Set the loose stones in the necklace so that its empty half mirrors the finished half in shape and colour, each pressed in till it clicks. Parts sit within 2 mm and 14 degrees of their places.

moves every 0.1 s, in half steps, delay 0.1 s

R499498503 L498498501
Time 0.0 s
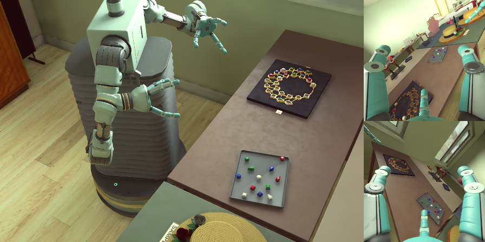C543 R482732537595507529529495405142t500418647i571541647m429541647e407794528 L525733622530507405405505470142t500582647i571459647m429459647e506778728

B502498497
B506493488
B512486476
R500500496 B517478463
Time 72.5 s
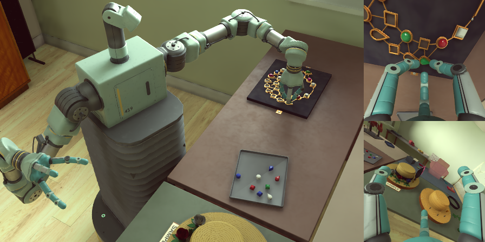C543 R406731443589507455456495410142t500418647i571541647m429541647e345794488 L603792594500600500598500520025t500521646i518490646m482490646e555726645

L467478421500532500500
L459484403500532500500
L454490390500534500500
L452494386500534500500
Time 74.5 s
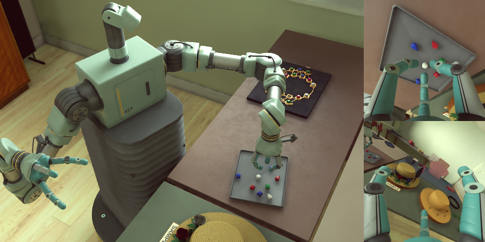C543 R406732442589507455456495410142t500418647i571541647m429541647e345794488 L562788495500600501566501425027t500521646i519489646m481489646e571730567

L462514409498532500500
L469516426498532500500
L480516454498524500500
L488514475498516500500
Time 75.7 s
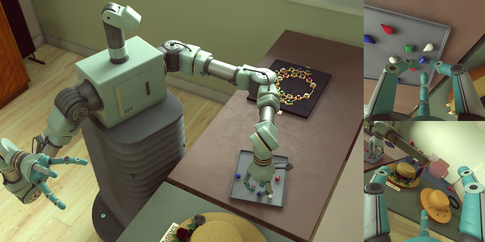C543 R406732442589507456456495410142t500418647i571541647m429541647e345794488 L555794476500600500545500411027t500521646i519489646m481489646e562732546

hold
hold
L502498504
hold
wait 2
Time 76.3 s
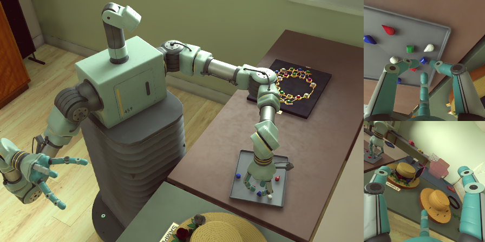C543 R406732442589507456456495410142t500418647i571541647m429541647e345794488 L555794476500600500545500411027t500521646i519489646m481489646e563732546

L500506504500500502500
L503514506
L505522506
L505526506
L502524504
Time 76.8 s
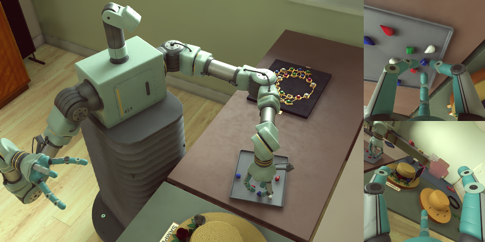C543 R406732442589507456456495410142t500418647i571541647m429541647e345794488 L555796477499600500545501411027t500521646i519489646m481489646e563733547

L500520504
L500510502
hold
hold
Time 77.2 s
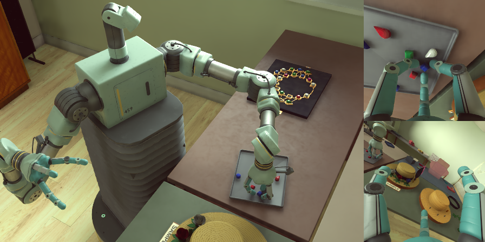C543 R406732442589507456456495410142t500418647i571541647m429541647e345794488 L556800477500600500545501411027t500521646i519489646m481489646e563736547

Lt500497500i497502500m503502500
Lt500496500i496502500
Lm504502500
Lt500496500i496502500m504502500
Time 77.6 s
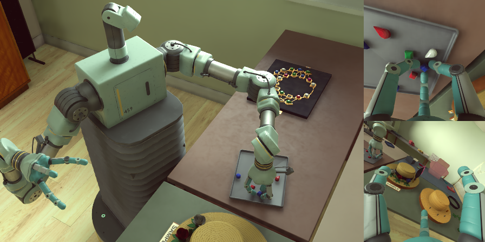C543 R406732442589507456456495410142t500418647i571541647m429541647e345794488 L556800477500600500545500411021t500518646i516491646m483490646e563736547

Lt500496500i496502500m504502500
Lt500496500m504502500
Lt500501500i496502500m499500500
Lt500498499i497502498m504502498
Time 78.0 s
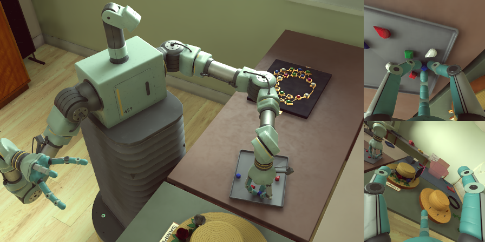C543 R406732442589507456456495410142t500418647i571541647m429541647e345794488 L556800477500600500545500411015t500515647i514492647m486491647e563736547

Lt500494497i493504496m508505496
Lm509505496
L498498502
L498492504
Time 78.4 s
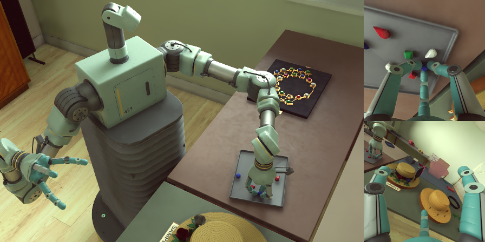C543 R406732442589507456456495410142t500418647i571541647m429541647e345794488 L556800477500600500545500411013t500515646i512493646m486492646e562736547

L498484504
L501470508
L503458514498498500500
L511452531498496500500
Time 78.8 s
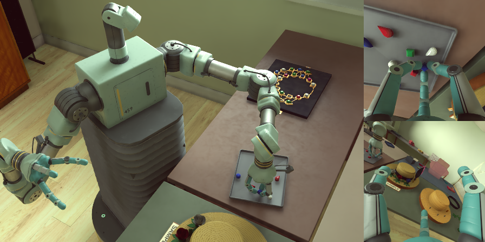C543 R406732442589507456456495410142t500418647i571541647m429541647e345794488 L556797477500600500545501411013t500515646i512493646m487492646e563734547

L521454554500494500500
L531460580500494500500
L539470599500494500500
L542482611500494500500
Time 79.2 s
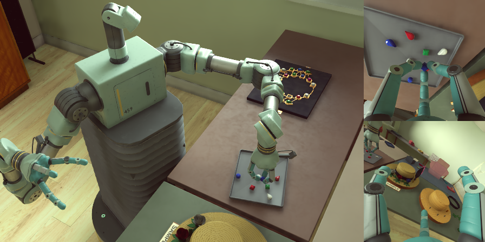C543 R406732442589507456456495410142t500418647i571541647m429541647e345794488 L560790488500600500548500412013t500515646i512493646m487492646e567730556

L544492617500494500500
L545498619502492500500
L544500617502492500500
L544498617502494500500
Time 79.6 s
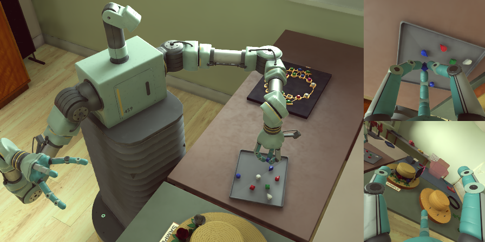C543 R406731443589507456456495410142t500418647i571541647m429541647e345794488 L568788508500600500552500414013t500515646i512493646m487492646e573728576

L544498617500494500500
L544498617500494500500
L544498617500494500500
L544498615502494500500
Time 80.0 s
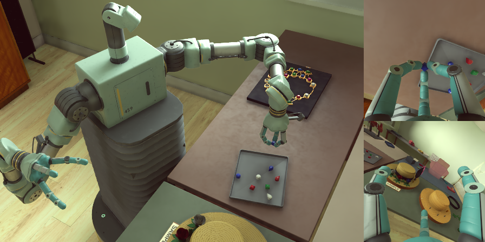C543 R406731443589507456456495410142t500418647i571541647m429541647e345794488 L576788529500600500555500417013t500515646i512493646m487492646e573728597

L544496615502494500500
L542498615500492500500
L542498617500492500500
L544498617m507506496
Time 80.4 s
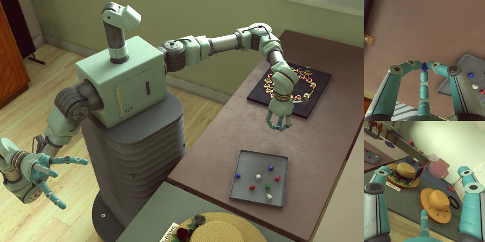C543 R406731443589507456456495410142t500418647i571541647m429541647e345794488 L584788550500600500559500419013t500515646i512493646m487492646e569727617

L546498616502494500500
L544498615502494500500
L544498615500492500500
L544498615500494500500
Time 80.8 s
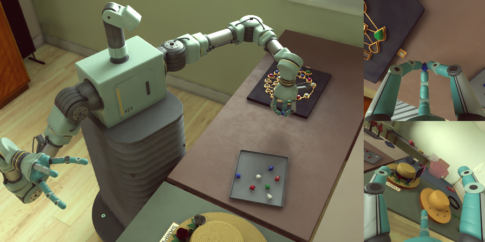C543 R406731443589507456456495410142t500418647i571541647m429541647e345794488 L593789571500600500562500421013t500515646i512493646m486493646e563727633

L544498615500494498500
L542502613502494498500
L540508609500492498500
L534514593500492500500
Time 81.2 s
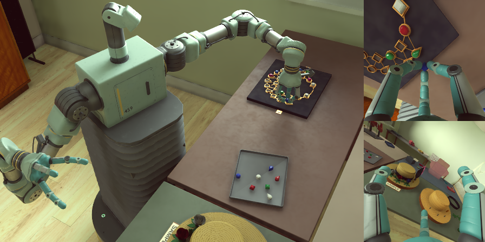C543 R406731443589507456456495410142t500418647i571541647m429541647e345794488 L601789592500600500565500424013t500515646i512493646m486493646e555727644

L529516576500494500500
L518516549502496500500
L510516527
L503512510
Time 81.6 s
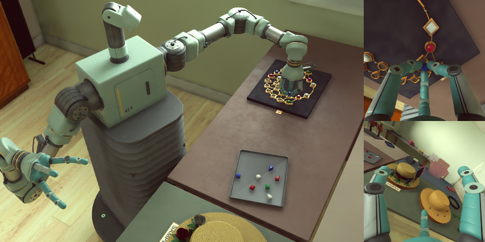C543 R406731443589507456456495410142t500418647i571541647m429541647e345794488 L606792604500600500568500426013t500515646i512493646m486493646e552726649

L498508502
hold
L498500500
hold
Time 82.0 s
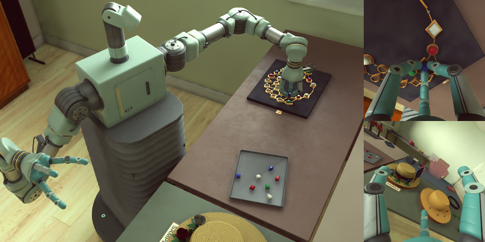C543 R406731443589507456456495410142t500418647i571541647m429541647e345794488 L606794606500600501568500427013t500515646i512493646m486493646e552726649

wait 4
L496496498
hold
hold
hold
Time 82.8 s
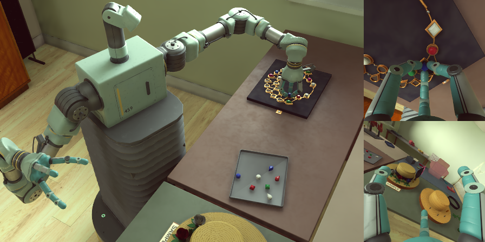C543 R406731443589507456456495410142t500418647i571541647m429541647e345794488 L606795605500600501568500426013t500515646i512493646m486493646e552726649

L498498500498498500500
L496500500
L498502502
L498504502
L498504502
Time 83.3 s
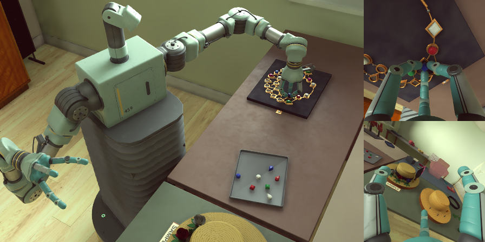C543 R406731443589507456456495410142t500418647i571541647m429541647e345794488 L606795605500600500568500427013t500515646i512493646m486493646e552726649

L498504500
Li495503497m508505495
hold
hold
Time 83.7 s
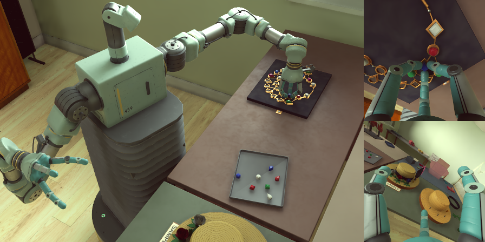C543 R406731443589507456456495410142t500418647i571541647m429541647e345794488 L606796606500600500569500427013t500515646i512493645m486493646e552726649

Lt500497498i498502499m504502498
L498498500t500501500i500500501m500500501
L498496500t500502500i501499500m499500500
Lt500503500i503498500m498499500
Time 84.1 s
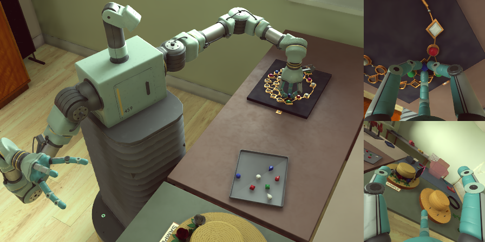C543 R406731443589507456456495410142t500418647i571541647m429541647e345794488 L606796606500600500569500427014t500516646i512493645m486492646e552726649

Lm498499500
L498496500m498499500
L496494500t500501500i502499500
L496492500t500501500i502499501m499499500
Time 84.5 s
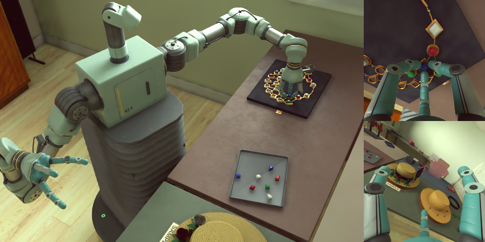C543 R406731443589507456456495410142t500418647i571541647m429541647e345794488 L606796606500600500568500427020t500518646i515492645m484491646e552726649

L498488500
L498484500i501499501
L498480500
L498476500
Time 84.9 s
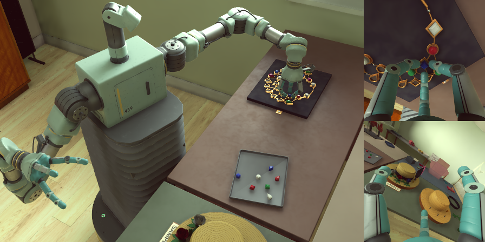C543 R406731443589507456456495410142t500418647i571541647m429541647e345794488 L606795605500600500568500427022t500519646i517491646m483490646e551726649

hold
hold
L498496500
hold
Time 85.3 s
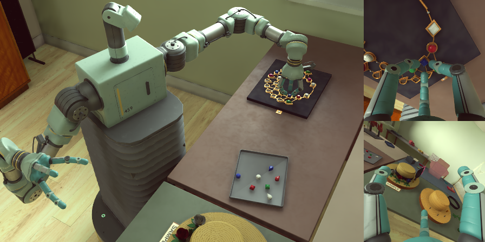C543 R406731443589507456456495410142t500418647i571541647m429541647e345794488 L606792605500600500568500427023t500519646i517490646m483490646e551726649

hold
L498498500t500496500i496502500m504502500
hold
L500500500i496503500m504502500
L500500500t500496501i496503500m504502500
L498500500i496503500m504502500
L498500500t500496500i496502500m504502500
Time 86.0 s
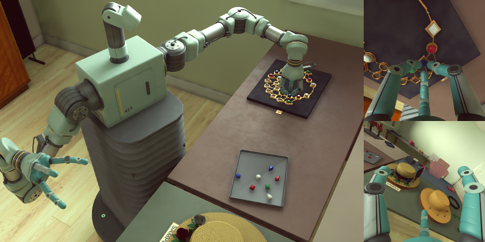C543 R406731443589507456456495410142t500418647i571541647m429541647e345794488 L606792605500600500568500427013t500515646i513493647m487493647e552726649

L498502502t500494500i495502500m504503500
L498504502i495502500m504503500
L498510500t500495500i495503500m505503500
L498516500t500495500i496503500m505502500
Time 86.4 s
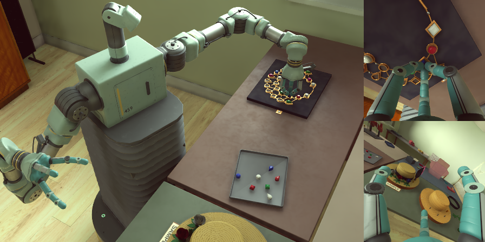C543 R406731443589507456456495410142t500418647i571541647m429541647e345794488 L607793605500600500568500427004t500510647i508495647m491495647e552726649

L498524500t500495497i494504496m506503496
L498528500t500494496i491506494m508505494
L498528502
L498526502
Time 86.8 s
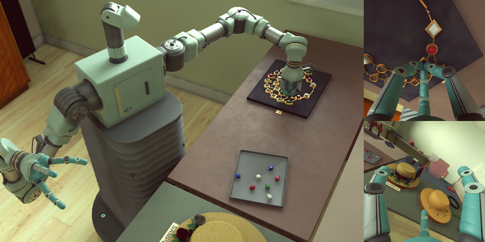C543 R406732442589507456456495410142t500418647i571541647m429541647e345794488 L606794605501600499569499427003t500508647i510494648m491494647e552726649

hold
hold
L498510502t500496498i491506495m507505496e502506500
L498498502t500503500i497502497m501502498e500506502
L498492502500502502500t500510500i505498498m494497499e500504502
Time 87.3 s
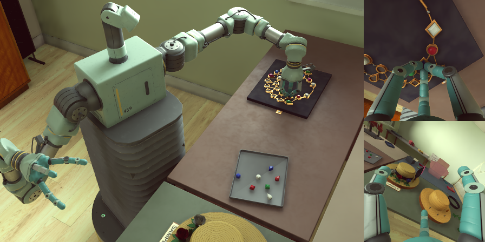C543 R406732442589507456456495410142t500418647i571541647m429541647e345794488 L606795605501600500569499427004t500508646i510494648m491494647e552726649

L498488500t500512501i507496499m492496500e502500500
L495482494t500510501i508495500m491495501e502498498
L493476489500502500500m495497500e502498498
L487472469500504500500t500501500i502499500m498499500e507498491
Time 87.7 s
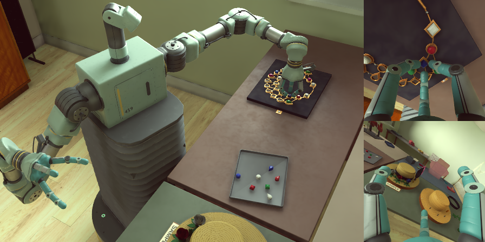C543 R406731443589507455456495410142t500418647i571541647m429541647e345794487 L607793605500600500568500427020t500519647i515491646m485491647e552727649

L481474447500506500500e515500483
L471478420500508500500
L463484401500508500500
L458490387500508500500
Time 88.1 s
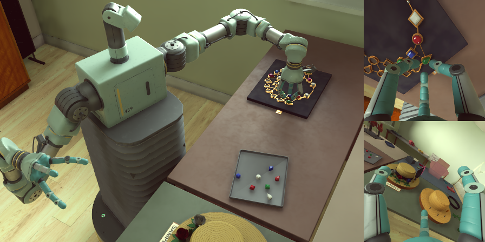C543 R406731443589507455456495410142t500418647i571541647m429541647e345794488 L603789594500600500565500424024t500520647i518490647m483490646e554727646

L456494383500508500500
L455496381500508500500
L456498383500508500500
L456498383500508500500e543500422
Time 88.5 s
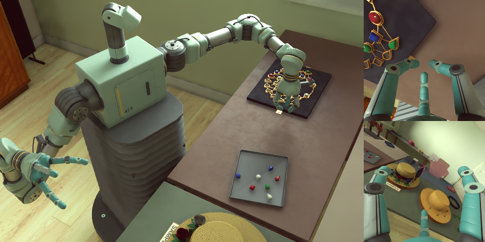C543 R406731443589507455456495410142t500418647i571541647m429541647e345794488 L595788573500600500561500421024t500520647i518490647m482490646e560727636

L456498383500508500500e541498414
L455496381498508500500e538496408
L456498383498508500500
L456496383498508500500
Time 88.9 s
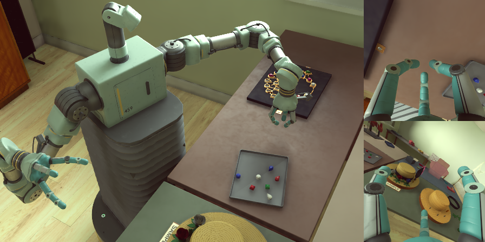C543 R406731443589507455456495410142t500418647i571541647m429541647e345794488 L587789551500600500557500418024t500520647i518490647m482490646e568727621

L456496383500508500500
L456498383500508500500
L458500383500508500500
L458504385498510500500
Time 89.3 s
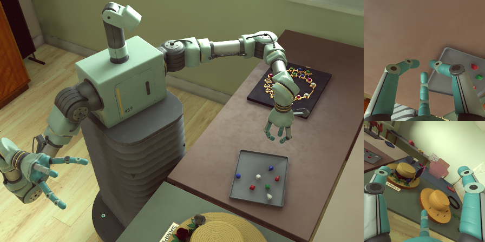C543 R406731443589507455456495410142t500418647i571541647m429541647e345794488 L580788530500600500553500415024t500520647i518490647m482490646e573728602

L458506391498508500500
L464512407498508500500
L471514424500508500500
L482516451
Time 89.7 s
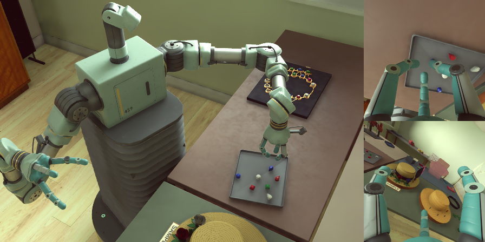C543 R406732442589507455456495410142t500418647i571541647m429541647e345794488 L573790511500600500548500412024t500520647i518490647m482490646e573729583

L490516473500504500500
L495512492
L498508500
hold
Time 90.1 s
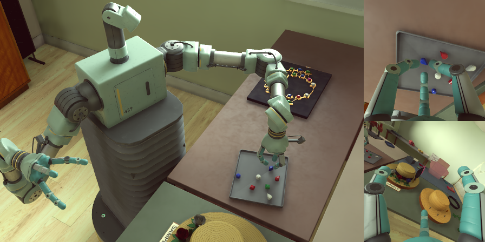C543 R406731442589507456456495410142t500418647i571541647m429541647e345794488 L571793505499600501546501411024t500520647i518490647m482490646e572731575

L500500502
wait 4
L500498504
hold
hold
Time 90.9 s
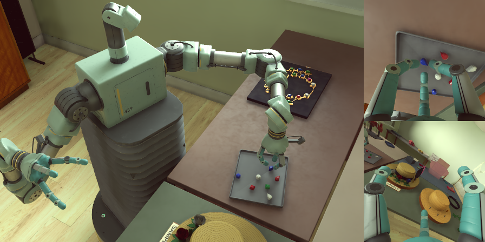C543 R406732442589507456456495410142t500418647i571541647m429541647e345794488 L571794505499600500546500411024t500520647i518490647m482490646e572732576

hold
L500504504
L498512504498500498500
L499522506
L499526506
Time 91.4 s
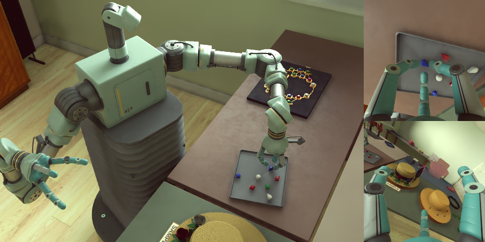C543 R406732442589507456456495410142t500418647i571541647m429541647e345794488 L571795506500600500546500411024t500520647i518490647m482490646e572732576

L498524504500498500500
L498518502
L498510500
hold
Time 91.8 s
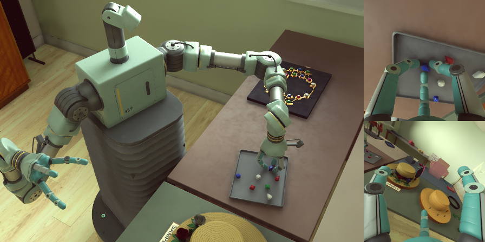C543 R406731442589507456456495410142t500418647i571541647m429541647e345794488 L571800506500600500547500412024t500520647i518490647m482490646e572735577

L500500502
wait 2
Lt500495500i496502500m504502500
hold
Lt500495500i496502500m504502500
Lt500495500i496502500m504503500
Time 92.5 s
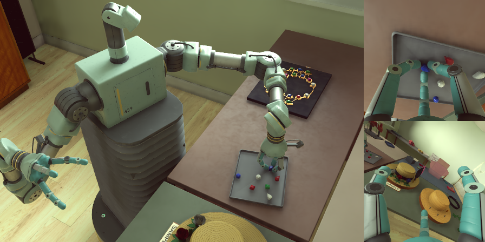C543 R406732442589507456456495410142t500418647i571541647m429541647e345794488 L571800506500600499547499412018t500516647i515491647m485491647e572735577

Lt500495500i496502500m504503500
Lt500499500i496503500m500501500
Lt500497498i497502498m503502498
Lt500494497i493504496m508505496
Lt500492496i492504495m510505495
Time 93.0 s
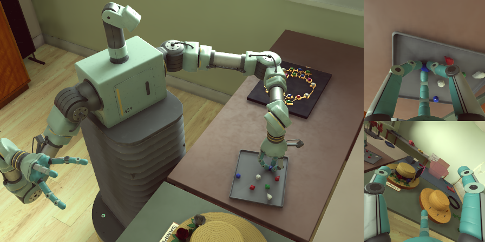C543 R406732443589507456456495410142t500418647i571541647m429541647e345794488 L571800506500600500547499412012t500514647i512493647m487492647e572735577

hold
L498496502m508505496
L498488502
L498476504500498500500
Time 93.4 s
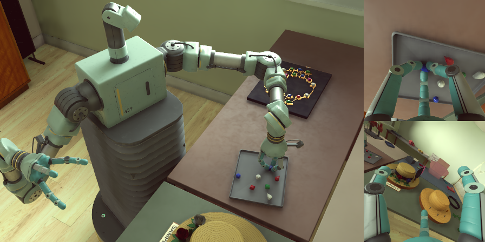C543 R406732442589507456456495410142t500418647i571541647m429541647e345794488 L571800506500600500547500412011t500513646i511493646m488492646e572735577

L501464508500494500500
L502456520500484500500
L507452534500472500500
L513456553500462500500
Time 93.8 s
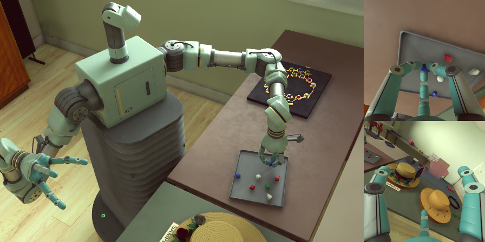C543 R406732442589507456456495410142t500418647i571541647m429541647e345794488 L571794508500600500552500415011t500513646i511493646m488492647e573733578

L518466573500458500500
L520478587500458500500
L522488592500456500500
L522494592500456500500
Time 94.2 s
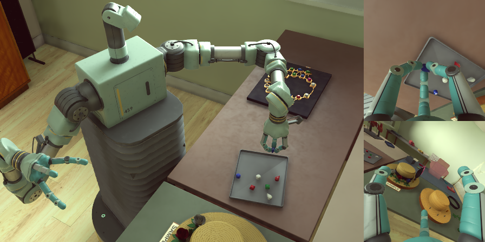C543 R406731443589507456456495410142t500418647i571541647m429541647e345794488 L574789521500600500572499431011t500513646i511493646m488492647e573730590

L522496592500456500500
L522498592500458502500
L522498594502458502500
L522498594502456500500
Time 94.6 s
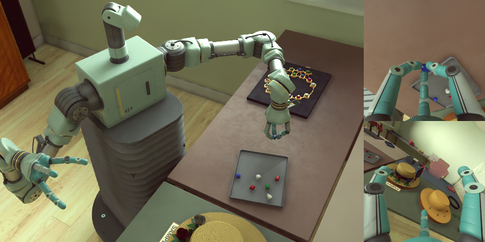C543 R406731443589507456456495410142t500418647i571541647m429541647e345794488 L579788538500600499588500453011t500513646i511493646m488492647e572730606

L520498595502456500500
L522498592500456500500
L522496592500458500500
L522496592500458500500
